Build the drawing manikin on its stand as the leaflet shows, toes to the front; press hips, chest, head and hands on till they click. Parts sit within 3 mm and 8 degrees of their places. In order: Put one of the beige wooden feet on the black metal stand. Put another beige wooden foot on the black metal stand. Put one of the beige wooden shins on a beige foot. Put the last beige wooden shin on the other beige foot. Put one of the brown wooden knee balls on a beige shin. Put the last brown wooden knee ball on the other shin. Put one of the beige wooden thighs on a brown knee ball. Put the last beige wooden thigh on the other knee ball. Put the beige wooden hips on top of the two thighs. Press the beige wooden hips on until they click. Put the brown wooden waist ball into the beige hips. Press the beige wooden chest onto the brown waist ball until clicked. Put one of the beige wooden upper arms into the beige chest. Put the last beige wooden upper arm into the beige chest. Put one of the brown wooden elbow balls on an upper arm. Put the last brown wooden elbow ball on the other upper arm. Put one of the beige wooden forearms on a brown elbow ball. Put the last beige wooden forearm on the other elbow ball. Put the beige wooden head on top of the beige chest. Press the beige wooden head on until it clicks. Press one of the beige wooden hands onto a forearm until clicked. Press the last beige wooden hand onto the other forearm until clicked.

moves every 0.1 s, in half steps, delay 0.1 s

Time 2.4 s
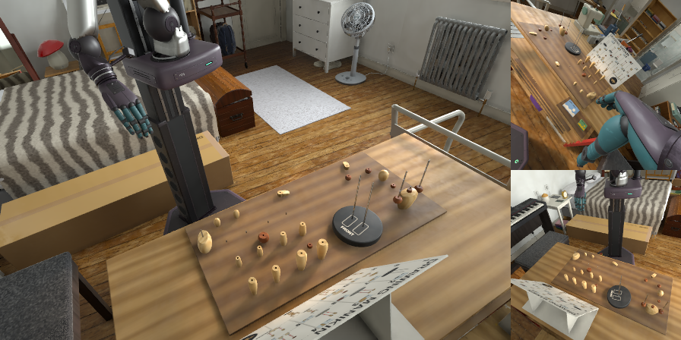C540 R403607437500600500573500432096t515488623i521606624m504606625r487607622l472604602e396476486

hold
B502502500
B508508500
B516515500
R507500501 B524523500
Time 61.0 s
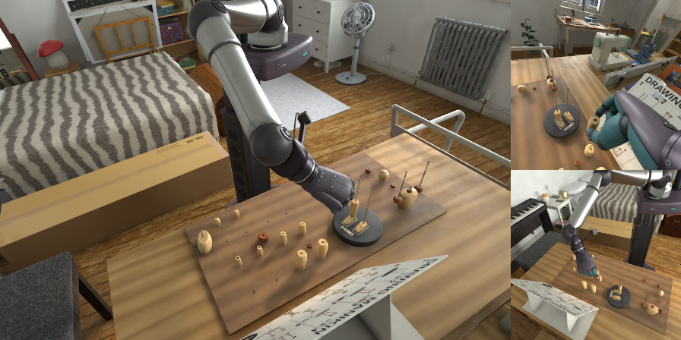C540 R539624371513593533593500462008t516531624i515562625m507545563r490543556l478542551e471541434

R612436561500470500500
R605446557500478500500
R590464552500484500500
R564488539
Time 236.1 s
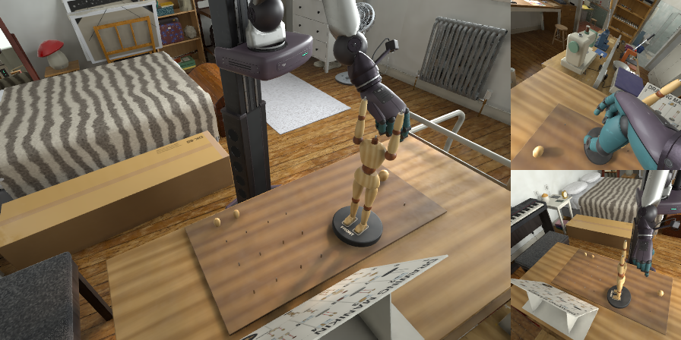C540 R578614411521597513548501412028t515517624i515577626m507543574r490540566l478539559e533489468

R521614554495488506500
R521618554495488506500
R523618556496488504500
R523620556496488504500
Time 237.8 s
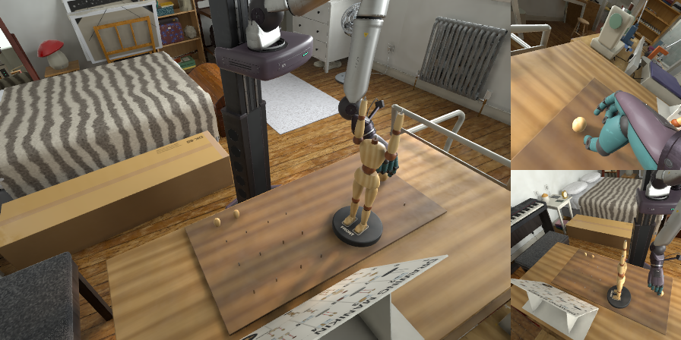C540 R589663432513599510560500420028t515517624i515577626m507543574r490540566l478539560e573529471

R515534513
R518538516500498497500
R516536515
R513530512
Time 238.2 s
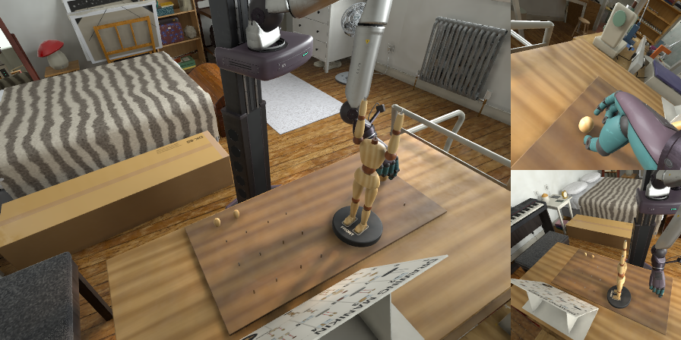C540 R592669435514598511561500421028t515517624i515577626m507543574r490540566l478539560e576535471

R507518507500500500500
hold
hold
hold
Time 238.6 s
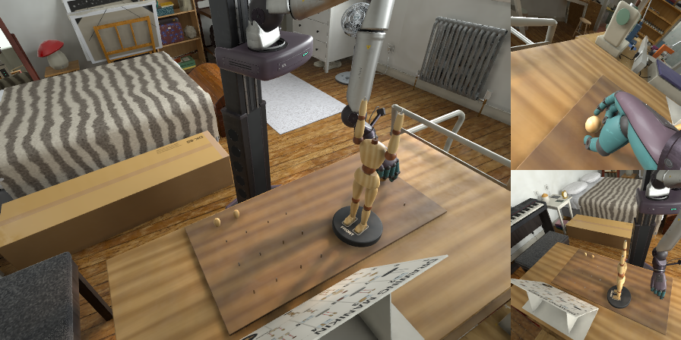C540 R593671436514598511561500421028t515517624i515577626m507543574r490540566l478539560e577537472

hold
hold
hold
R497498497
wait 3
Rt500505500i500495500
hold
Ri500495500
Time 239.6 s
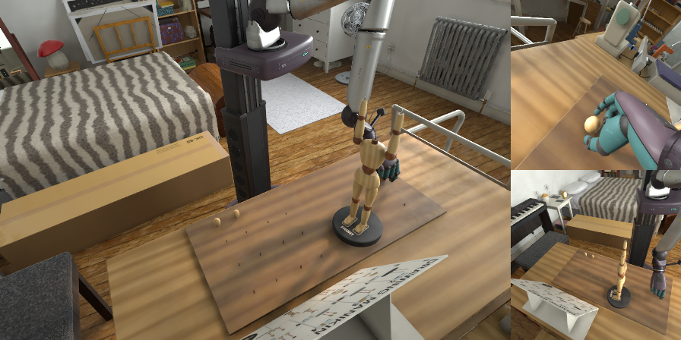C540 R593671435514598511561500421024t515519624i515574626m507543574r490540566l478539560e577537472

Rt500503500i500495500
Rt500503500i500495500
Rt500503500i500495500
Rt500504500i500495500
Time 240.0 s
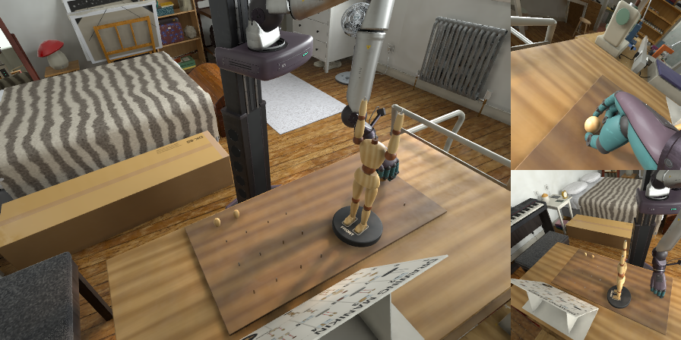C540 R593671435514598511561500421017t515523624i516568626m507543574r490540566l478539560e577537472

Rt500501500i500498499
Rt500506499i500493498m500500499r500500499l501500499
Rt500511498i501489497m500500497r500500497l501500497
Rt501513497i502488497
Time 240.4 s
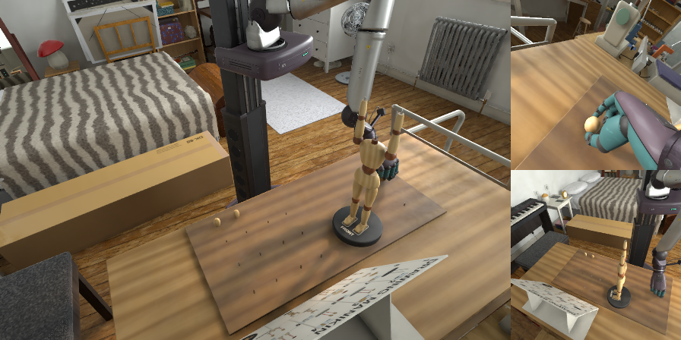C540 R593671435514598511561500421016t515524624i515566625m507543573r490540565l479539559e577537472

Rt501514497i502487497m500500497r500500497l501500497
Rm500500497r500500497
Rm500500497l500500498
Rm500500497r500500497l500500498
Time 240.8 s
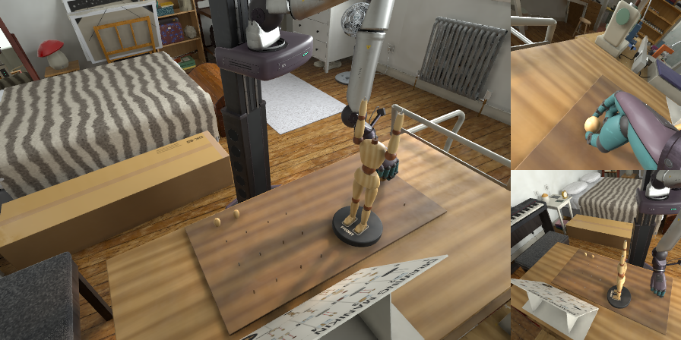C540 R593671435514598511561500421015t515524624i516566625m507544569r490540561l479539555e577537472

hold
Rm500500497r500501497l500501498
R497488500
R497470500m500500497r500501498l500501498
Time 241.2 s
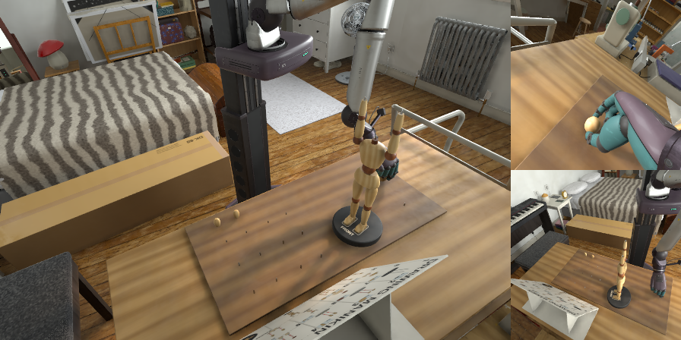C540 R593671435514598511561500421015t515524624i515565625m507544565r490541558l479540553e577537472

R497442500
R496416499500502500500
R493392493500506500500m500501499r500501499l500501499e468402520
R487378485500510500500
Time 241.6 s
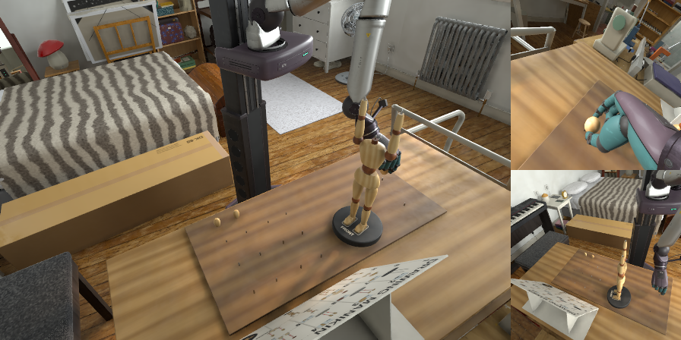C540 R592659435514598510560500420015t515524624i515565625m507544563r490541557l478541551e573525474

R479372478500514500500
R473370470500518500500r499502499
R470372465500522500500
R467372462500524500500
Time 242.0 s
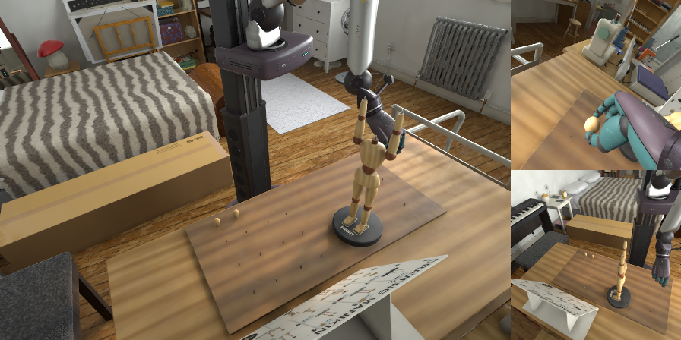C540 R589638430515599509552500414015t515524624i515565625m507545563r490543556l478542551e563505478

R467372462500524500500
R467372462500524500500
R468372460500524500500
R468372460500524500500
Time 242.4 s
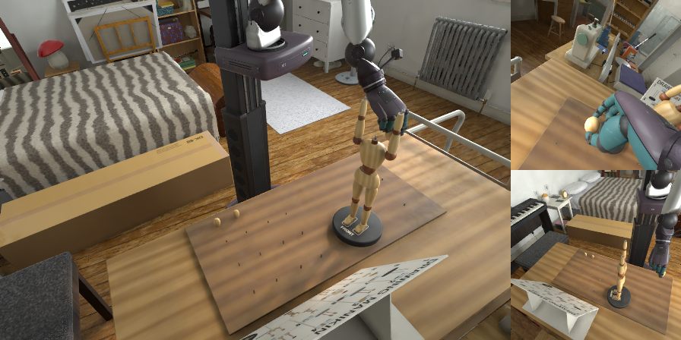C540 R584616424516598506539499408015t515524624i515565625m507545563r490543556l478542551e548488483

R465374458500524500500
R462374455500526500500
R458380448500526500500
R455386443500528500500
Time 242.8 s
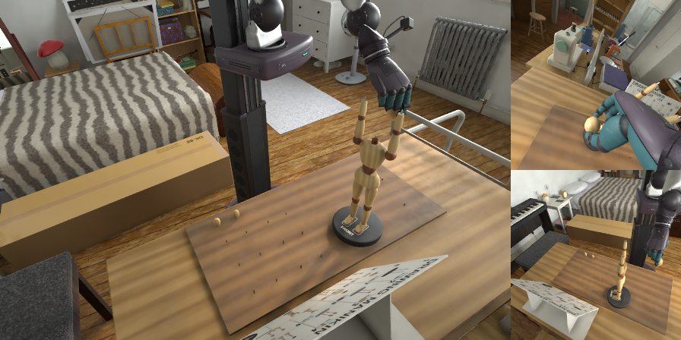C540 R578596416517598504525499403015t515524624i515565625m507545563r490543556l478542551e532478490

R446400432500528500500
R437420421501530501500e447488495
R429452409503530500500e468500473
R424486402500528500500e486512453
